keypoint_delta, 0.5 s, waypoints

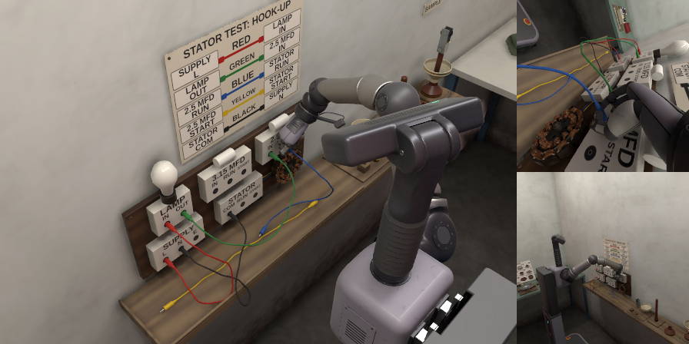R 69 967 1082, -15 95 27, -70 9 -71, 2, tips 15 28 90, 15 48 92, 5 38 52, -8 36 47. Base. Camera 1181, -1 70 72, 100 1 0

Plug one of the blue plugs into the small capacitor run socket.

R501500499508499508493501493t499493500i499509500m500498506r500498505 B500500500
